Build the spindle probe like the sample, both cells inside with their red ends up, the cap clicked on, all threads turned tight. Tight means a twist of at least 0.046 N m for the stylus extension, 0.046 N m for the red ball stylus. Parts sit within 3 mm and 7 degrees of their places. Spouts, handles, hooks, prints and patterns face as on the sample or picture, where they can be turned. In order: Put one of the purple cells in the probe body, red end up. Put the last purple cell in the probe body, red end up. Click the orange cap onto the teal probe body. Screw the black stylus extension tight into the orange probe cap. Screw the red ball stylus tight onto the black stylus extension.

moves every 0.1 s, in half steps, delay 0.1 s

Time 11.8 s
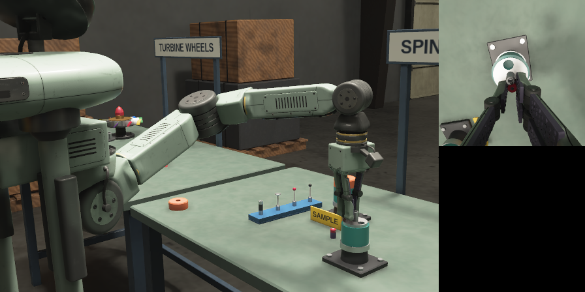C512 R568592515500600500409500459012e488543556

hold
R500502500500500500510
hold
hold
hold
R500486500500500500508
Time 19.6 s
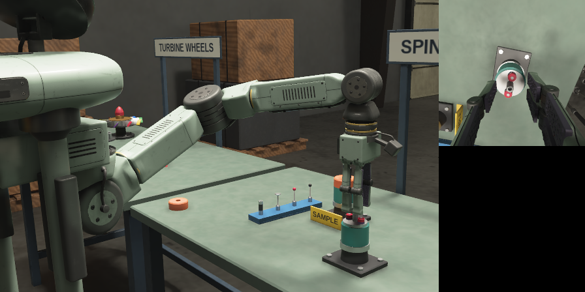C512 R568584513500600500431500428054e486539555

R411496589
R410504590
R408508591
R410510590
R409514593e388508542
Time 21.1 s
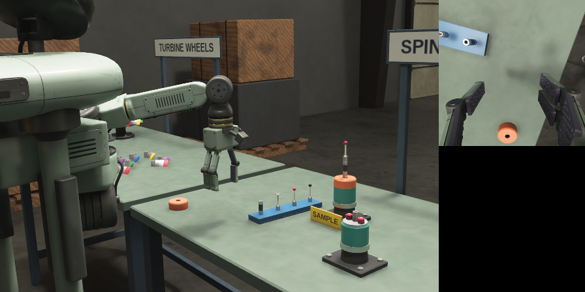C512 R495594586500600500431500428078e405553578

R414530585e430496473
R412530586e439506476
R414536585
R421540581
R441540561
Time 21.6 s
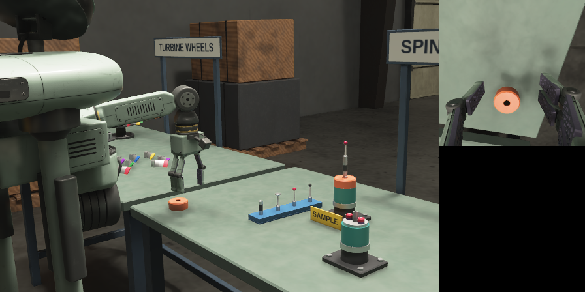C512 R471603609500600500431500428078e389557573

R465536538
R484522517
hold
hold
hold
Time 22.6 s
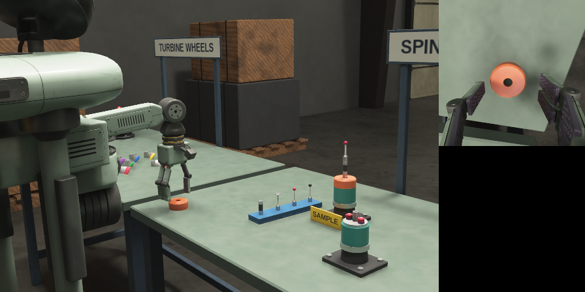C512 R466612617500600500431500428072e388562573

R505540504
R500524500
hold
hold
R500500500500500500460
R500500500500500500460
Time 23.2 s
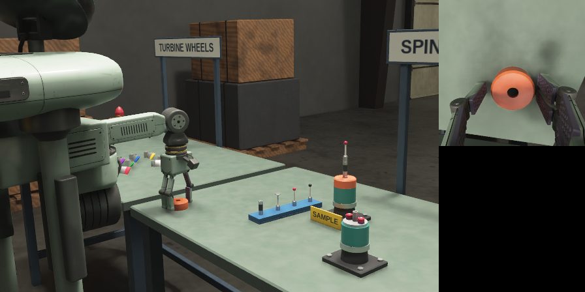C512 R467618618500600500431500428072e388564574

R500500500500500500460
R500500500500500500460
R500500500500500500460
R500500500500500500490
R500500500500500500490
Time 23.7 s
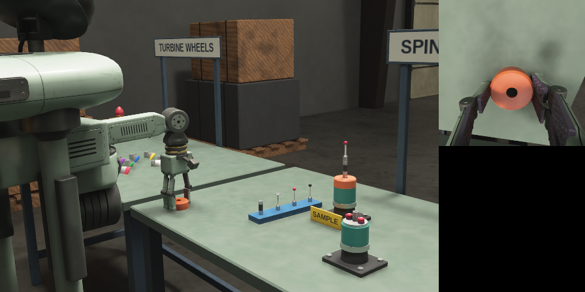C512 R467618618500600500431500428058e388564574

R500500500500500500490
hold
hold
R502488499
R506474494
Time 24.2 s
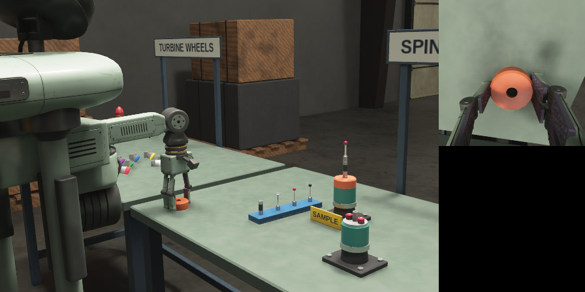C512 R467617618500600500431500428057e388564574

R524460474
R544454452
R566454434
R575456424
R579462419
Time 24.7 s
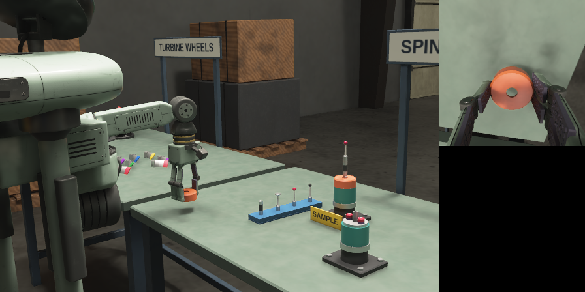C512 R478606606500600501431500428057e395556576

R580464416
R581468418
R583468417
R582470415
R584470414
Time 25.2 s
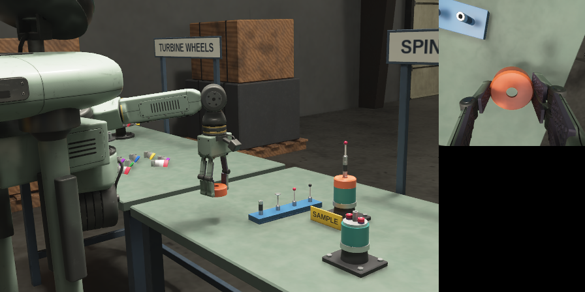C512 R500597584499600500431500428057e413548579

R583472417499500498500
R583474417
R584476414
R582476415
R582478415e597488486
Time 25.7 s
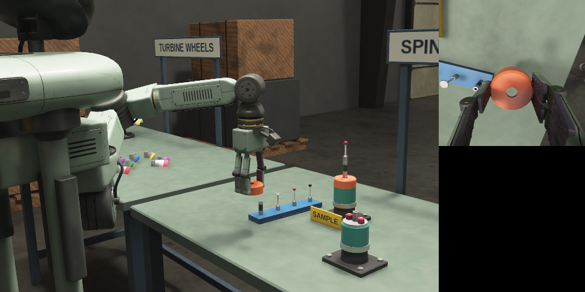C512 R523590560500600500431500428057e438540578

R583478417e604508486
R585480416e606508478
R583482417e598490464
R583484412
R584484411
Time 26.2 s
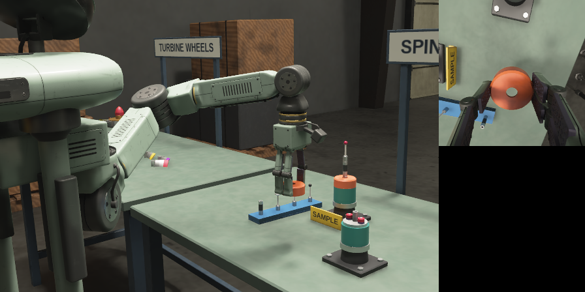C512 R545584537499600500431500428057e466539569

R585490413
R581494418
R575504424
R565516437
R538530466
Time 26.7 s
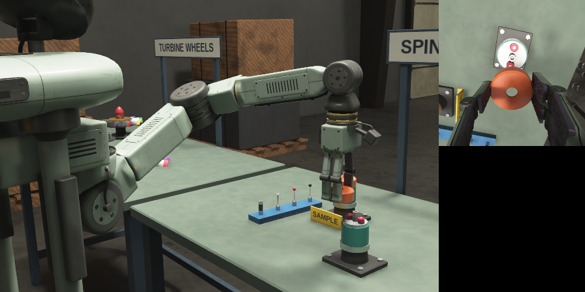C512 R567583514499600500431500428057e489539553

R513534490
R501522502
hold
hold
hold
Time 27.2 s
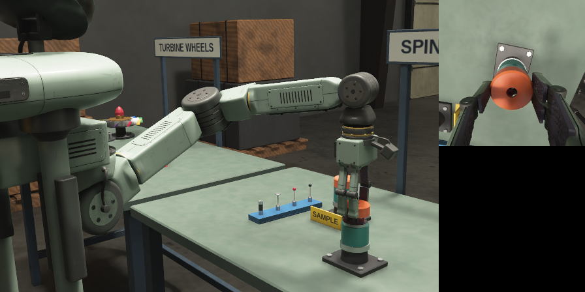C512 R570588511500600500431500428057e491541553

R498514501
R500528500
R500526500
R500518500
R500512500
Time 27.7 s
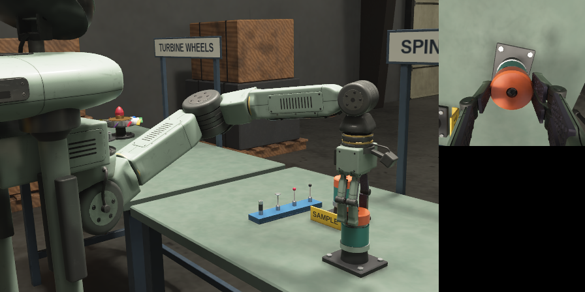C512 R570593512500600500431500428057e491543554

R500512500
R501512502
R501518502
hold
hold
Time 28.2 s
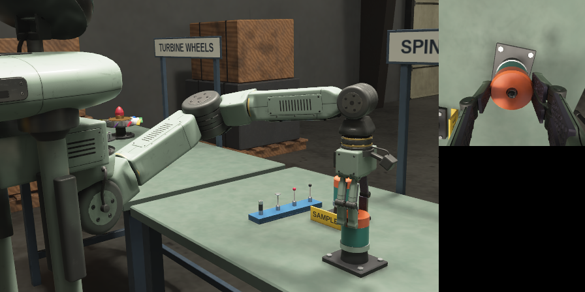C512 R570594512500600500431500428057e491544554

hold
hold
R500514500
hold
hold
R503502501
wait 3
R500500500
hold
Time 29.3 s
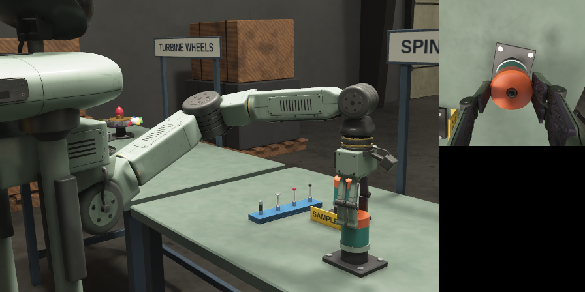C512 R570594512500600500431500428057e491544554

hold
hold
R500500500500500500511
hold
hold
hold
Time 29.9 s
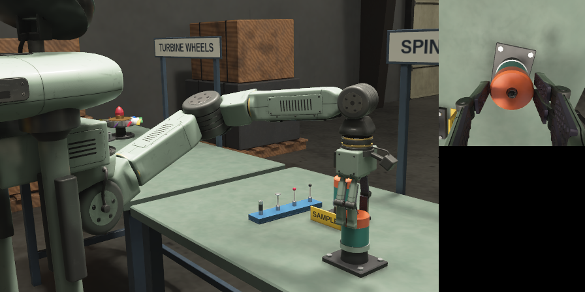C512 R570594512500600500431500428068e491544554

R500496500
R500478500
R496460505500496500460
R483452529500482500500
R465456558501466502500
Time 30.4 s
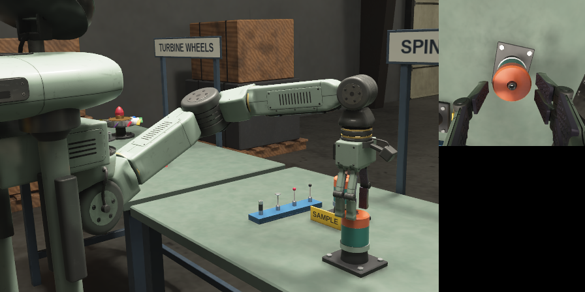C512 R568587514500600500435500424063e488540554

R449474582501456502500
R440492595500450500500e429508560
R438504598500450500500e425520562
R437512601498450501500
R439514600501450502500
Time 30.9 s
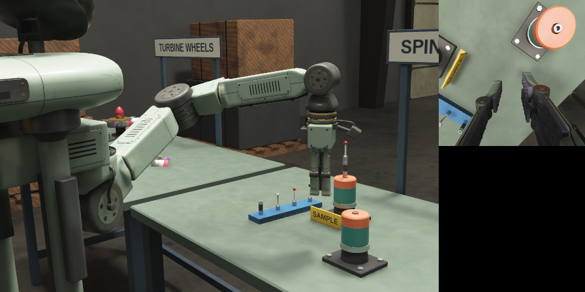C512 R553585539500600500475500403028e469540568

R439518600501450502500
R440522597500450500500
R440526597500450500500
R440530597501450502500
R442534594501450502500
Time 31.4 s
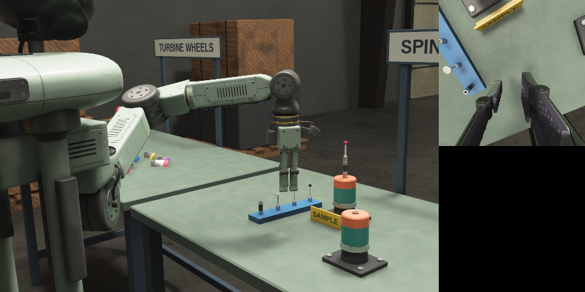C512 R537591566500600500522500402028e447541577

R443540591500452500500
R449544582500456500500
R464544557500464500500
R479538531501476502500
R492520514501488502500
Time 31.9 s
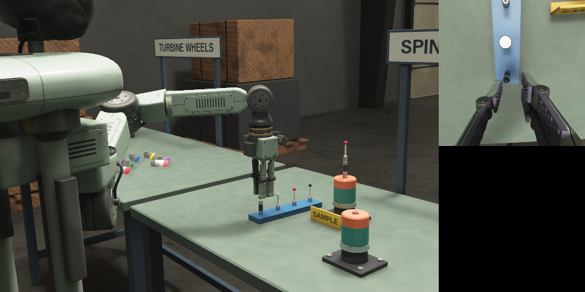C512 R525602583500600500555500416028e435545580

hold
hold
hold
hold
R503514501502500499494
R504528502
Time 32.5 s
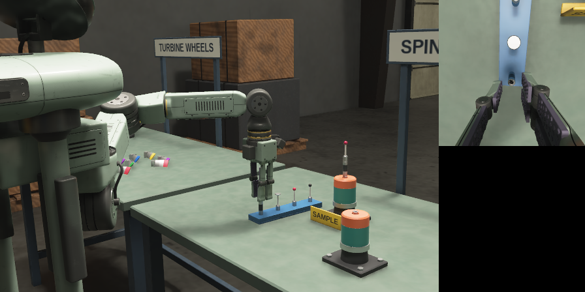C512 R525604584500600500557500418027e435546580

R502534503
R500532500
R499520498
R500506500
hold
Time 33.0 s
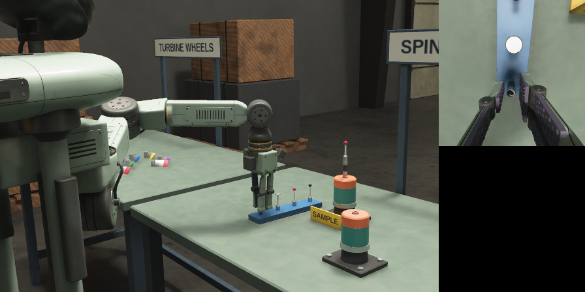C512 R525610585500600501557501418022e435548581

R500500500499500498478
R500500500
hold
hold
hold
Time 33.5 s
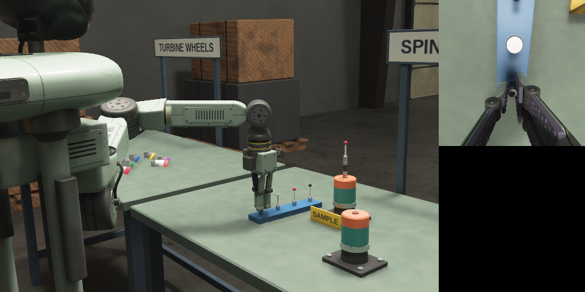C512 R525610585501600500557500418010e435549581

hold
hold
hold
hold
hold
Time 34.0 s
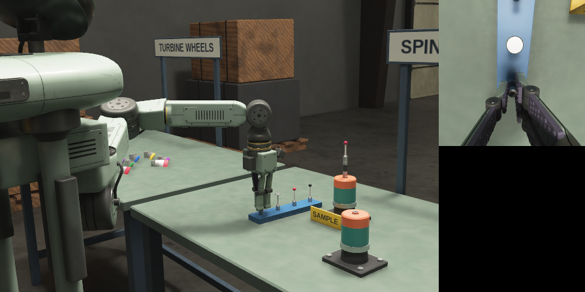C512 R525610585501600500557500418009e435549581

R500482500
R502462496500496500500
R515444475500482500500e518476491
R529440452501466502500e534488494
R544438426501454502500e551482488
